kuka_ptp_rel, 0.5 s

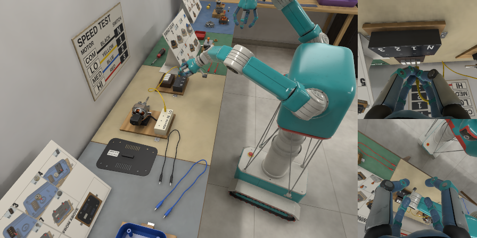R joints 135 32 -72 59 124 -115 -24, 416 -37 385, 0 0 -100, 0 100 0, 46, tips 0 -30 124, 30 0 123, 0 30 123, -30 0 123. L joints 119 27 -116 73 74 -57 48, 686 103 106, 72 20 -67, -62 62 -49, 1, tips 0 2 121, 7 0 123, 0 -13 121, -12 0 121. Torso joints 306. Base. Camera 215 1066 823, 32 -63 -71, -90 -44 -1

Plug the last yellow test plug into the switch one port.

R: GRIP(46.5)
L: PTP_REL {A1 -0.70, A2 -0.58, A3 -0.01, A4 -1.01, A5 -0.23, A6 0.27, A7 -0.15}
L: GRIP(0.0)
